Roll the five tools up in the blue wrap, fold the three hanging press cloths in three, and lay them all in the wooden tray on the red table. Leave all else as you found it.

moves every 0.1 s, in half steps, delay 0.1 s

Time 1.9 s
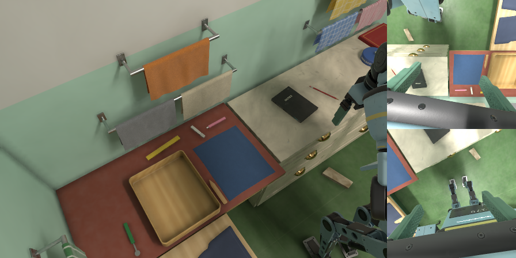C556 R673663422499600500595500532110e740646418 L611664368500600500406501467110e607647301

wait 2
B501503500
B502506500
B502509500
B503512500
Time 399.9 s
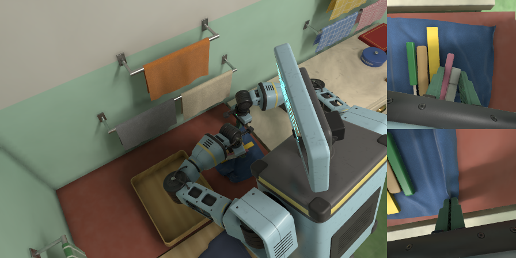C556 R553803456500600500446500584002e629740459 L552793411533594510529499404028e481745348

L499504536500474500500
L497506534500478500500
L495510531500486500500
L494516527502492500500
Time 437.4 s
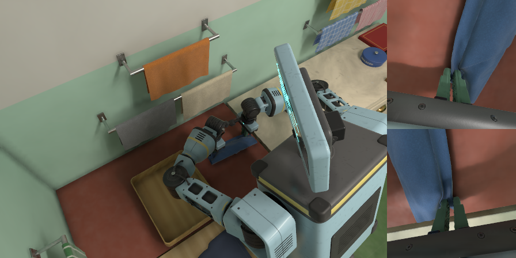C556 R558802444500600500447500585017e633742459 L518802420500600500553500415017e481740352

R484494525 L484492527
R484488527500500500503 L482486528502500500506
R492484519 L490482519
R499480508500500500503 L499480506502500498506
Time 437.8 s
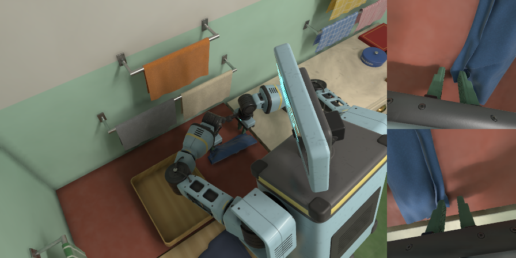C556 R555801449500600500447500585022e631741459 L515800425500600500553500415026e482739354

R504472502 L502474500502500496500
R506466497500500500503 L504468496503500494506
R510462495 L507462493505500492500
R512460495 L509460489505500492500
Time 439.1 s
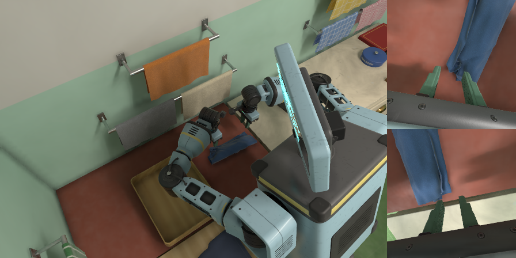C556 R558787449500600500447500585028e633734461 L517787423509599506553500415041e478734350

R501510492 L516512503505500492496
R503516488 L522518502507500489500
R503520486 L524520502509500487497
R501522486 L524522502507500489500
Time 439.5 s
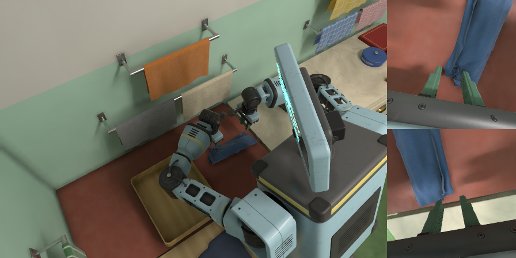C556 R558789447500600500447500585031e633735461 L520789424514599509553500415037e478737349

R501524490 L518522502505500492500
R503528492500500500503 L514524501
R504528496 L510524499
R502522498 L508518499
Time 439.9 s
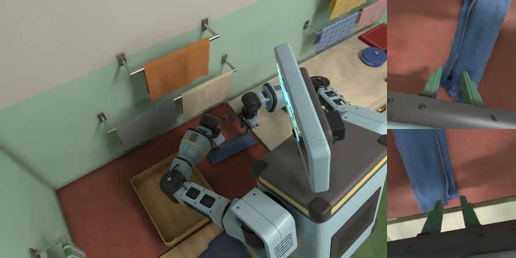C556 R559795444500600500447500585034e633739460 L525795424520597512553500415035e479742347

R500516498 L504512500
R500510498 L500506500
hold
hold
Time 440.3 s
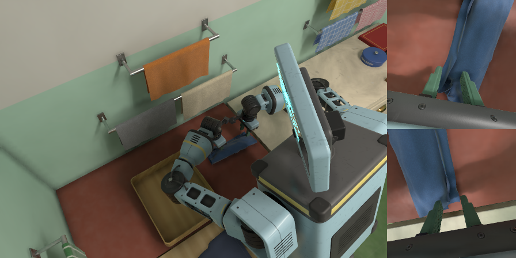C556 R559798444500600500447500585034e633740459 L526797424520597513553500415035e479743347

hold
L500502500
R500504502 L500504498
R500506502 L500506498
R500506500 L500506500
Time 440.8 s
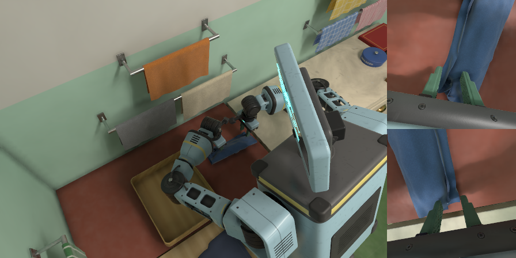C556 R559799444500600500447500585034e634740459 L525798423520597513553500415035e479743347

R500506500 L500506500
R500508500 L500506500
R502506498 L500506500502500498500
R500506498 L500504500
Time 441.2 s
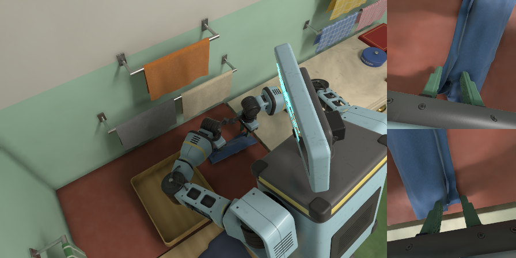C556 R559800444500600500447500585034e634741459 L525799424520597513553500415035e479744347

R500504500 L500502500
L500502500
hold
hold
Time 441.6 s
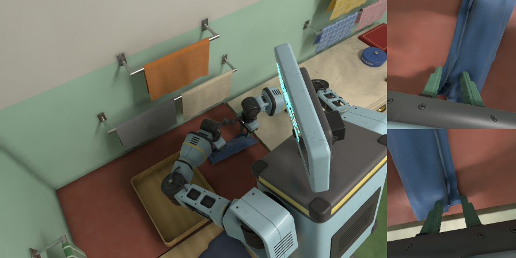C556 R559801444500600500447500585034e634741459 L525800423521597513553500415035e479744346

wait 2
R496502504 L496502504500498502500
R491504507 L493504511498498502500
R487508511 L491506515
R487510515 L488510519
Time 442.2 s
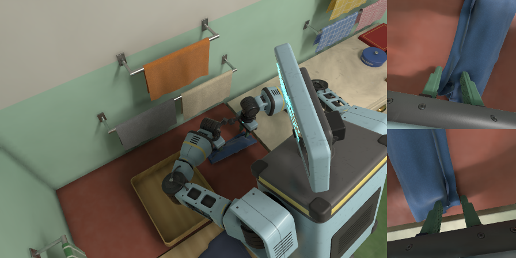C556 R557802446500600500447500585034e632741459 L524800425520597513554500416035e480744348

R489508515 L488510519
R489506517 L488508519
R488502519 L488504519
R488500519 L488500519
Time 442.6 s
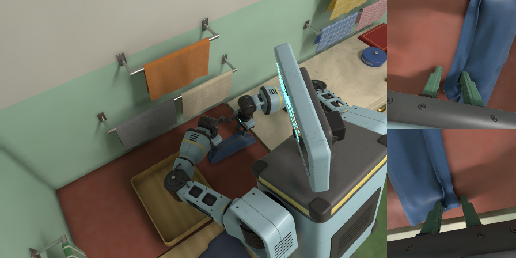C556 R555803449500600500447500585034e630742458 L521802430520597513554500416035e482744350

R486500521 L488500521
R486500521 L486500521
R486500521 L486500521
R486500521 L486500521
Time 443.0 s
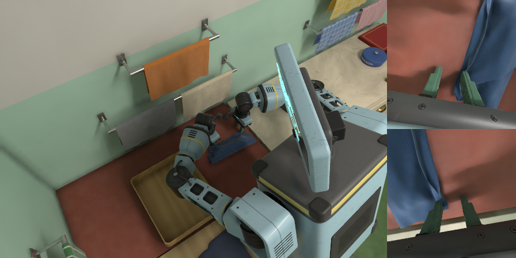C556 R552803454500600500447500585034e628741458 L518802434520597512554500416035e484743353

R488500519 L490500519
R491500513 L491500513
R497500506 L497500506
hold
